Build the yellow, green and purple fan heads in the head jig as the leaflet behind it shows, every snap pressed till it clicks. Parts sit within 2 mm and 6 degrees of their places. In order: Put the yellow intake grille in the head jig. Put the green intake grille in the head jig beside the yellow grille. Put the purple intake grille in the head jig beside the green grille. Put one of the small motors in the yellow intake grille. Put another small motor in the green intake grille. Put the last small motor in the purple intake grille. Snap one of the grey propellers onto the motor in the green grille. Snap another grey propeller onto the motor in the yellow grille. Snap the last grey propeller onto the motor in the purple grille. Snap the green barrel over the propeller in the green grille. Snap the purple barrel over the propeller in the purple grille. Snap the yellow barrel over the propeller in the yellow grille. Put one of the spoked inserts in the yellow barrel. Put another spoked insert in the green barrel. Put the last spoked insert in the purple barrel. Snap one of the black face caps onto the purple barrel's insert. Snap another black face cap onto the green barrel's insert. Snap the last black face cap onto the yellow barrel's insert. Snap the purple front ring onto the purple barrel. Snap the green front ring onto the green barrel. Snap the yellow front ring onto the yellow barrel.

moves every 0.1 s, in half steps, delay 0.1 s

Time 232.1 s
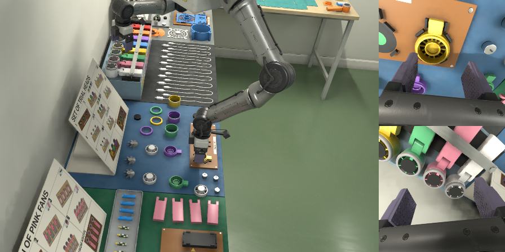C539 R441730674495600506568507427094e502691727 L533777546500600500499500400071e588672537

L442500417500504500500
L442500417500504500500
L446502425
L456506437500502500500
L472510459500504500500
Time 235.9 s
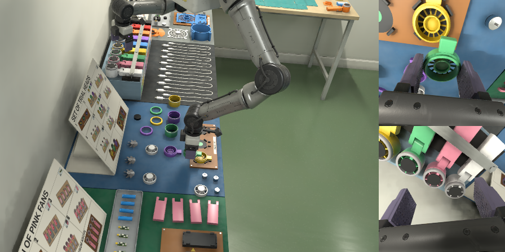C539 R441730674495600506568507427094e502691727 L527774550500600500496500400056e585673536

L542502604
L538510593500498500500
L532524576
L520530550500498500500
L510532522
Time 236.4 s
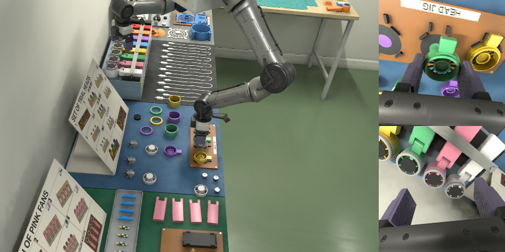C539 R441730674495600506568507427094e502691727 L536778574500600500499500400056e592677547

L503524503
hold
L500502500
hold
hold
L499506499
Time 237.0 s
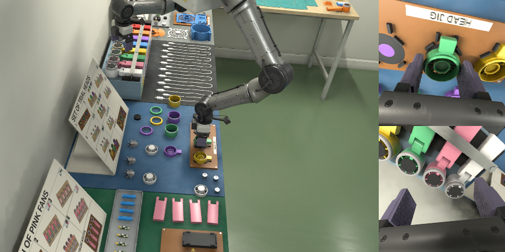C539 R441730674495600506568507427094e502691727 L537782575500600500499500400056e592680551

L499510499
L499512501500498500500
L499510501
L500510500
L500510500
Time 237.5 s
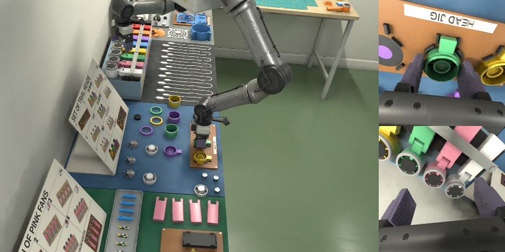C539 R441730674495600506568507427094e502691727 L537784575500600500500500400056e591681552

L500506500
hold
hold
L500502500500500500510
L500502500500500500508
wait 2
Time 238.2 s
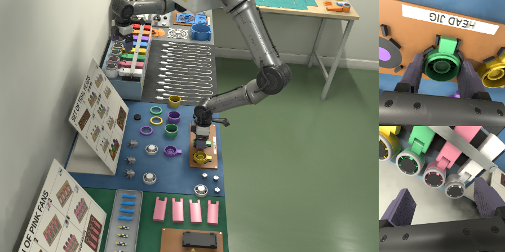C539 R441730674495600506568507427094e502691727 L537785575500600500500500400056e590682552

hold
hold
L500486500500500500507
L500464500
L481456488
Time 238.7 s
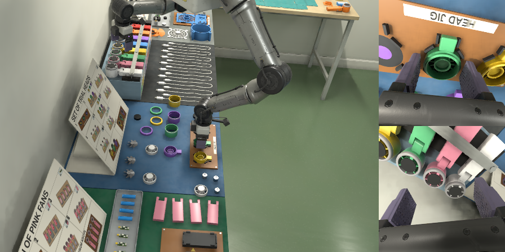C539 R440730674495600506568507427094e502691727 L537783575500600500500500400064e591681552

L442464472
L410478460500498500500
L400490457
L408500456
L415504460500498500500
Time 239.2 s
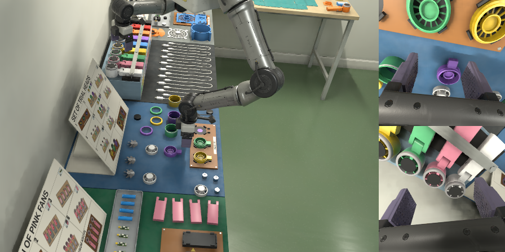C539 R441730674495600506568507427094e502691727 L518776567500600500501500400071e584683547

L433508470e448520492
L458512481
L482512490
L494506498
hold
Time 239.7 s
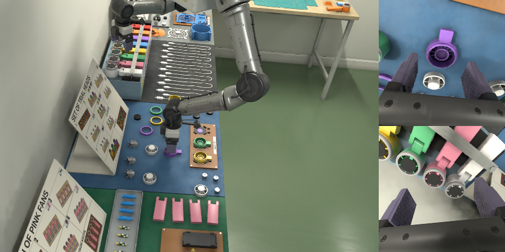C539 R441730674495600506568507427094e502691727 L506779561500600500502500400071e572688545

hold
L500514500
L500528500
L500532500
L500530500
L500524500
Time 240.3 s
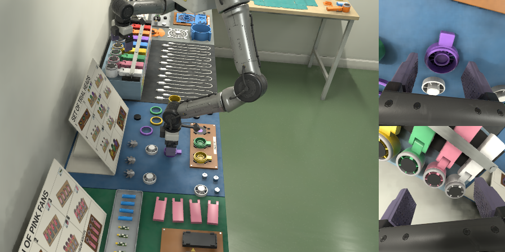C539 R441730674495600506568507427094e502691727 L506784561500600500502500400071e571690547

L500514500
L500506500
hold
hold
L500500500500500500460
L500500500500500500460
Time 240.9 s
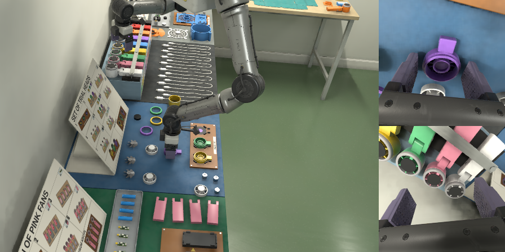C539 R441730674495600506568507427094e502691727 L506787561500600500502500400071e569691549

L500500500500500500460
L500500500500500500460
L500500500500500500460
L500500500500500500490
L500496500500500500490
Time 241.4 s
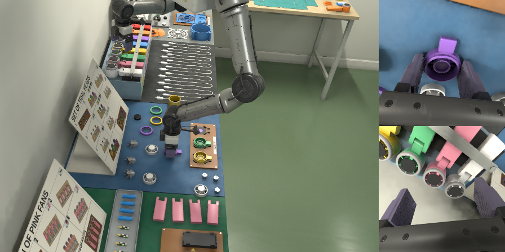C539 R441730674495600506568507427094e502691727 L506787561500600500502500400056e569691549

L500478500500500500490
L504456504
L518444519
L535444539
L552464562
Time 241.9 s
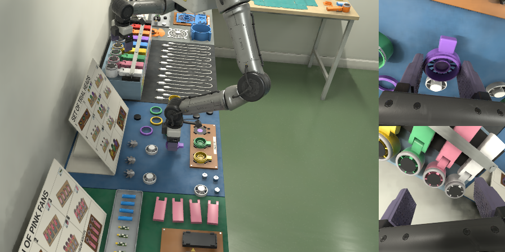C539 R440730674495600505568507427094e502691727 L508778563500600500502500400056e574688546

L564486578500502500500
L572500585
L572502585
L570502584
L567504581500502500500e537494533
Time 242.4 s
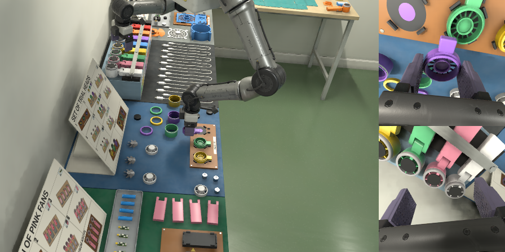C539 R441730674495600506568507427094e502691727 L526775584500600500501500400056e587685553

L558516567
L544528550
L524532530
L508528509
L500516500
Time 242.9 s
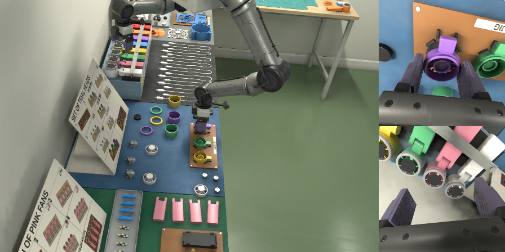C539 R441730674495600506568507427094e502691727 L537780598500600500500500400056e593685562

L500506497
hold
L500500500
L500500500500502500500
L499506501
L497510500
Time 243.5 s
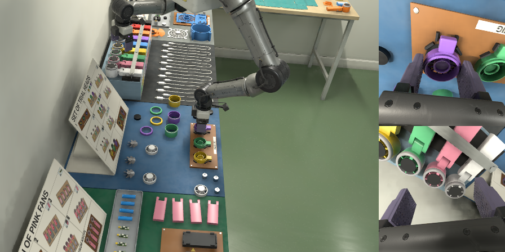C539 R441730674495600506568507427094e502691727 L537782598500600500499500400056e592686563

L497512500
L500510500
L501510499
L500510500
hold
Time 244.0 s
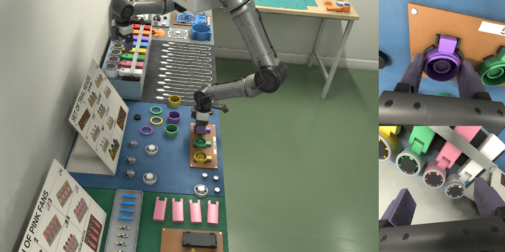C539 R441730674495600506568507427094e502691727 L537785598500600500499500400056e591687564

hold
L500502500500500500510
L500502500500500500508
hold
hold
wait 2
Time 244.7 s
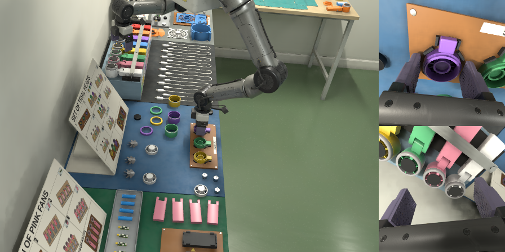C539 R441730674495600506568507427094e502691727 L537786598500600500499500400064e591688564

L499496499
L500478500
L501458493
L508456461
L511468427500500500466
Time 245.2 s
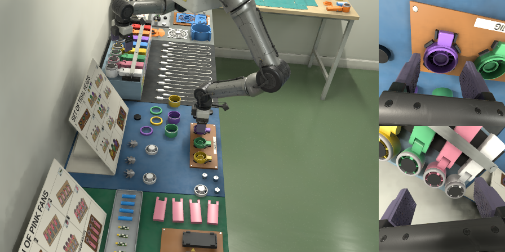C539 R441730674495600506568507427094e502691727 L537780597500600500499500400064e592686562

L514484403
L515494398
L515500396
L516500397
L515500396
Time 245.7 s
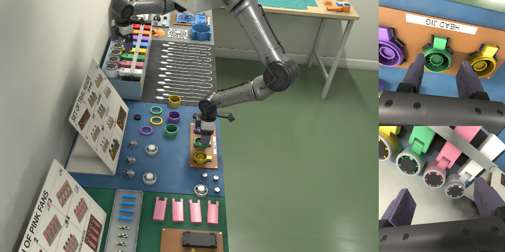C539 R441730674495600506568507427094e502691727 L541777570500600500499500400048e594675547

L515500396
L515500396
L515500396
L516500397
L515500398
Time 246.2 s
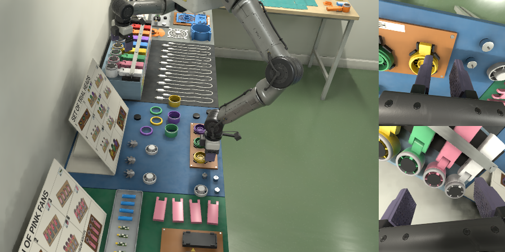C539 R441730674495600506568507427094e502691727 L545777542500600500499500400030e592665535

L515498396
L515500398
L514502408
L511506424
L507510450
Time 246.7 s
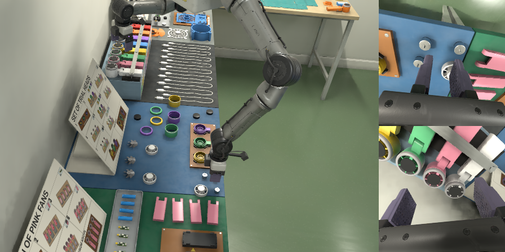C539 R441730674495600506568507427094e502691727 L549777516500600500499500400030e588659527

L504512471
L502510489
L500504497500498500500
hold
hold
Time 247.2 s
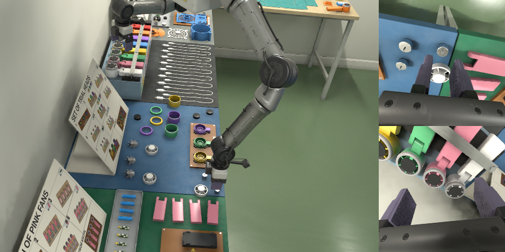C539 R441730674495600506568507427094e502691727 L550779510500600500500500400030e586661527

hold
hold
L501510501500500500485
L501520501
L501524501
L500522500e486514501
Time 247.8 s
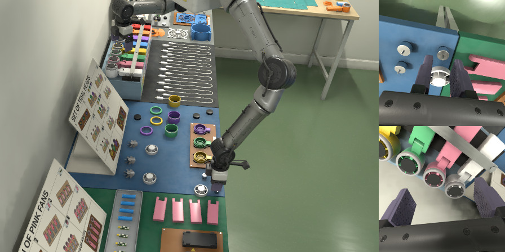C539 R441730674495600506568507427094e502691727 L550782511500600500500500400030e585663527

L500518500
L500512497
L500506500
hold
hold
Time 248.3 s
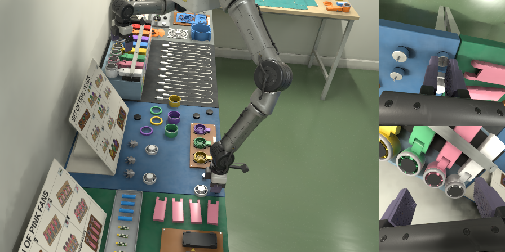C539 R441730674495600506568507427094e502691727 L550785510500600500500500400015e582666528

L500500500500500500485
hold
hold
hold
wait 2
L500496500
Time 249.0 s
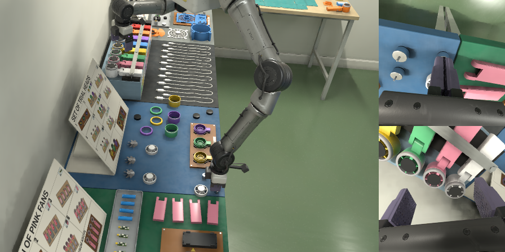C539 R441730674495600506568507427094e502691727 L550785510500600500500500400002e582666528

L500480500
L499460501
L494446516
L487442539
L477462565
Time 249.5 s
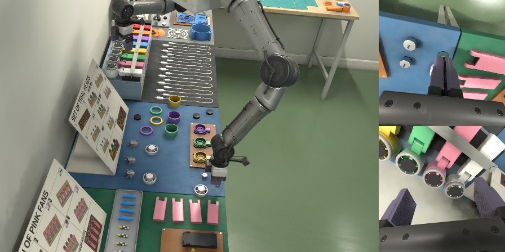C539 R441730674495600505568507427094e502691727 L549774514500600500500500400001e588657525

L470484585
L465498597
L465500597
L465502594
L467504591
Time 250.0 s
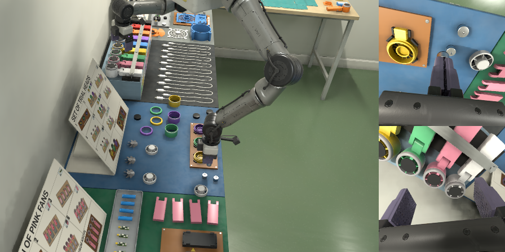C539 R441730674495600506568507427094e502691727 L541772536500600500500500400001e590660529

L471510581
L476514564
L485520538
L495522514
L500514503
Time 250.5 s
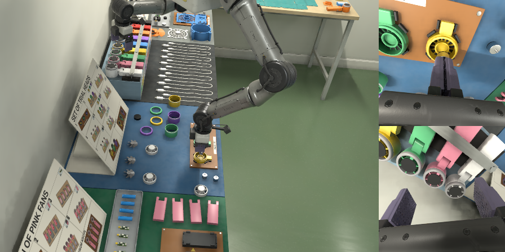C539 R440730674495600506568507427094e502691727 L535776553500600500500500400001e589670536

hold
hold
L500506500
L500514500
L500518500
L500516500
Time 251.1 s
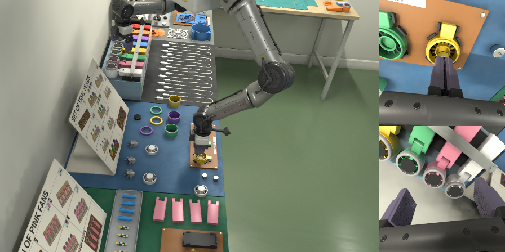C539 R441730674495600506568507427094e502691727 L535779553500600500500500400001e588672537

L500512500
L500510500
L500508500
L500508500
hold
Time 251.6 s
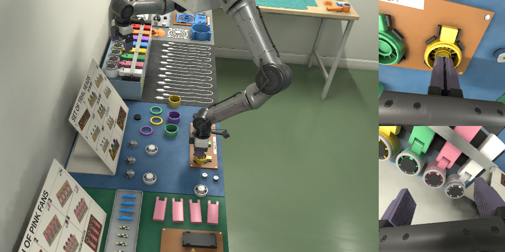C539 R441730674495600506568507427094e502691727 L535782553500600500500500400001e587674538

hold
L500502500500500500511
hold
hold
hold
L501496499500500500517
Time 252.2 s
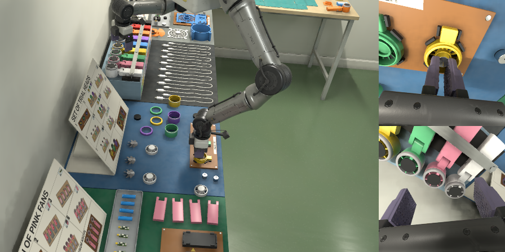C539 R441730674495600506568507427094e502691727 L535783553500600500500500400012e586675539

L501478493
L503462481
L510466447
L513480413
L514494403
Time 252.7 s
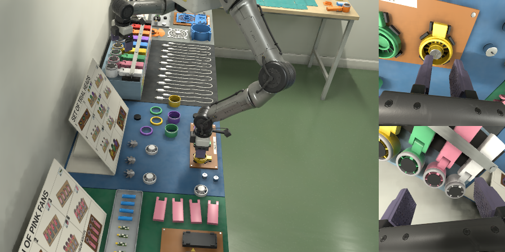C539 R441730674495600506568507427094e502691727 L536777548500600500500500400029e588669535

L512504417
L508514446
L505518470
L502512489
hold
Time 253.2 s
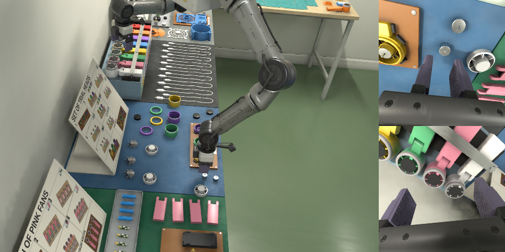C539 R441730674495600506568507427094e502691727 L539778529500600500500500400029e586665530

L500500500
hold
L500502500500500500485
L500510500
L500518500
L500524500
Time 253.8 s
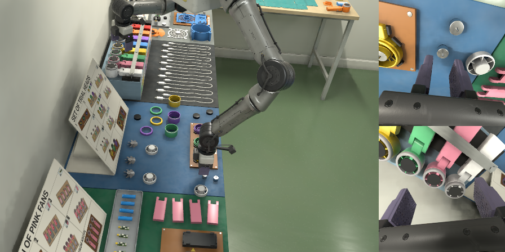C539 R441730674495600506568507427094e502691727 L539780529500600500500500400024e585666530

L500522500
L499518499
L499512499
L500506500
hold
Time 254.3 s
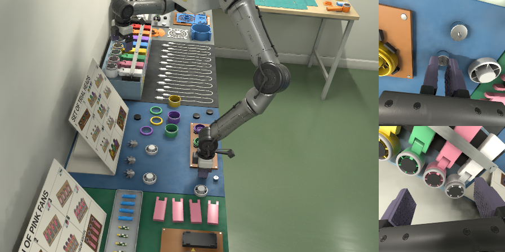C539 R441730674495600506568507427094e502691727 L539785529500600500500500400014e583670532

hold
L500500500500500500485
hold
hold
hold
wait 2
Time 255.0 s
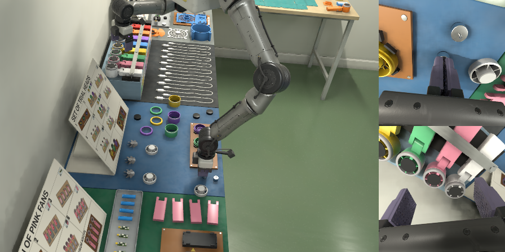C539 R441730674495600506568507427094e502691727 L539785529500600500500500400002e583670532

L500496500
L500480500
L500460503
L500444518
L497442543
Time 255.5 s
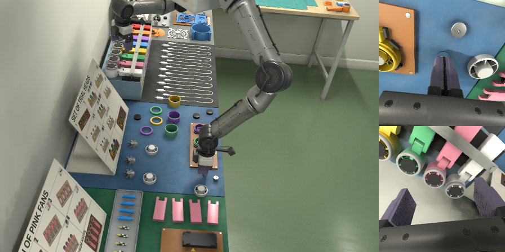C539 R441730674495600506568507427094e502691727 L539781529500600500500500400002e585667531

L495464573
L492486594
L489498605500500500500
L491500607
L492502602e504534535
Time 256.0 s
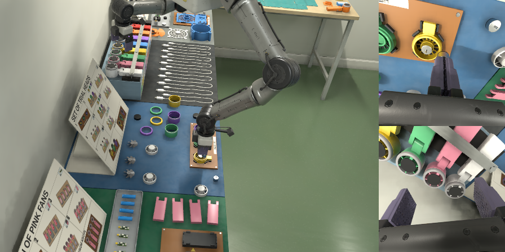C539 R441730674495600506568507427094e502691727 L537772549500600500500500400002e590666534

L492502600
L493508587
L495516573
L498522544
L498522517
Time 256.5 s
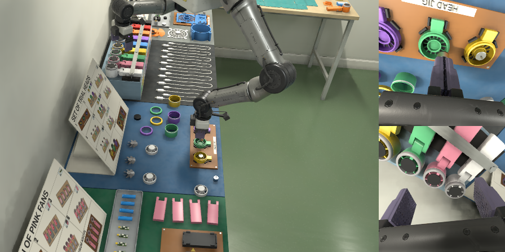C539 R441730674495600506568507427094e502691727 L535774573500600500500500400002e591676544

L499514501
L500504500
hold
hold
L499512499
L499524499
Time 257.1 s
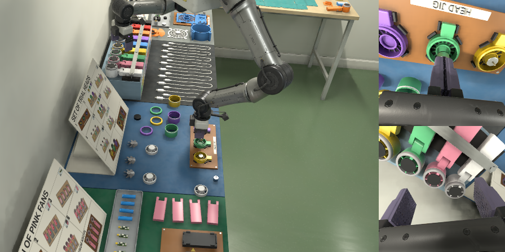C539 R441730674495600506568507427094e502691727 L535777575500600500500500400002e590678546

L500522500
L500514500
L501510499
L500508500
hold
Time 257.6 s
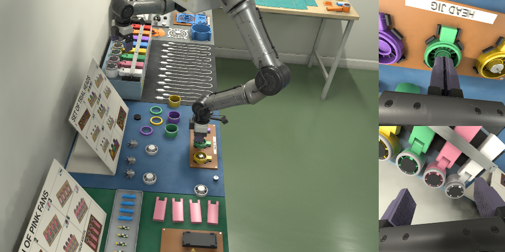C539 R441730674495600506568507427094e502691727 L535782575500600500500500400002e589680548

hold
L500502500500500500511
hold
hold
hold
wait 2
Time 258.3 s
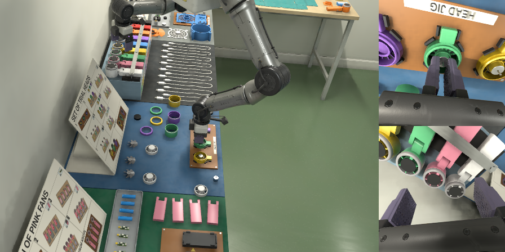C539 R441730674495600506568507427094e502691727 L535783575500600500500500400013e588681548

L500496500500500500517
L500480497
L502464489
L513466458
L521478428
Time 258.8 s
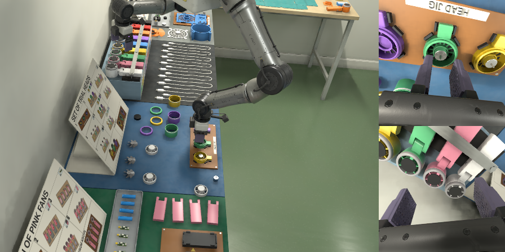C539 R441730674495600506568507427094e502691727 L535778573500600500500500400030e590678547

L527490409
L528496405
L530500406
L528500405
L528500405
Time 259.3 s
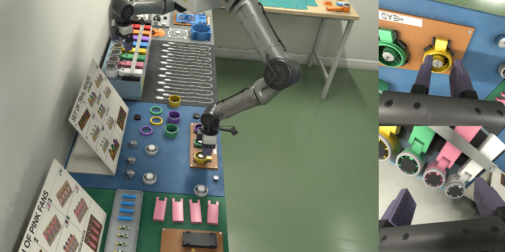C539 R441730674495600506568507427094e502691727 L543776549500600500500500400030e592667535

L528500408
L525506421
L520510435
L512514457
L507514477
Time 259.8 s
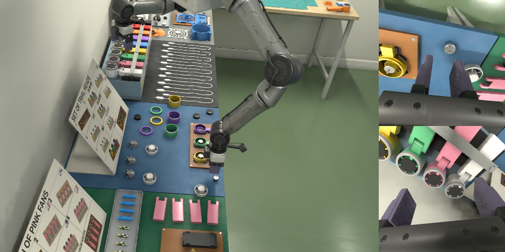C539 R441730674495600506568507427094e502691727 L549777528500600500500500400030e590660529

L501510493
L500504500
hold
hold
hold
L500510500500500500485
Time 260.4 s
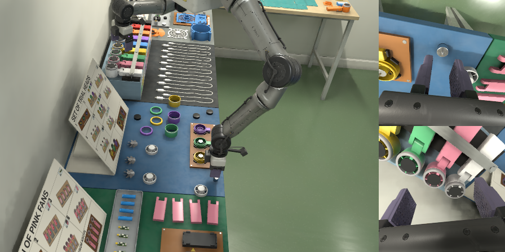C539 R441730674495600506568507427094e502691727 L550779526500600500500500400030e589661529

L501520501
L501524501
L500522500
L499518499
L499512499
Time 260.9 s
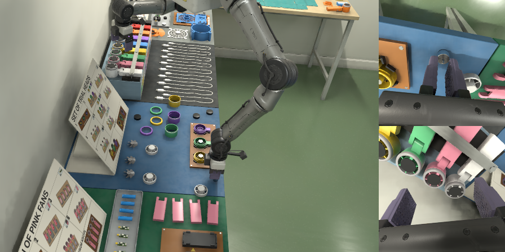C539 R441730674495600506568507427094e502691727 L550784526500600500500500400015e587665530

L500506500
hold
hold
L500500500500500500485
hold
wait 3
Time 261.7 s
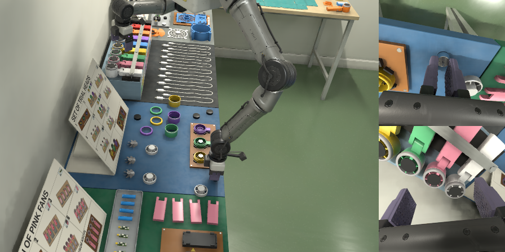C539 R441730674495600506568507427094e502691727 L550785526500600500500500400012e586666531

hold
L500496500
L500478500
L500456503
L496444523
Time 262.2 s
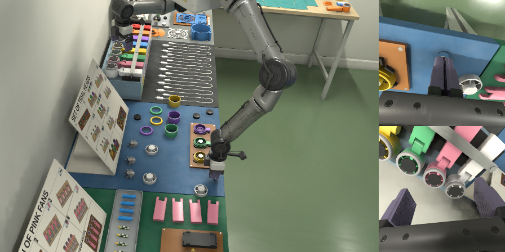C539 R440730674495600506568507427094e502691727 L550783526500600500500500400001e587665530

L490444550
L484464579e516486503
L480488598
L477500608
L480500608
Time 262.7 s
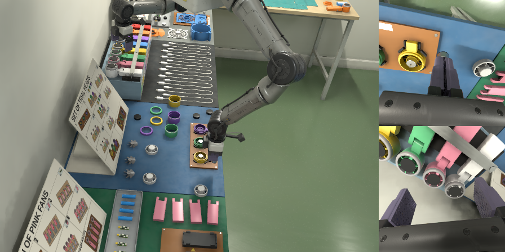C539 R441730674495600505568507427094e502691727 L547772541500600500500500400001e592659530

L479500605
L479500605
L478500606
L478500606
L479502605
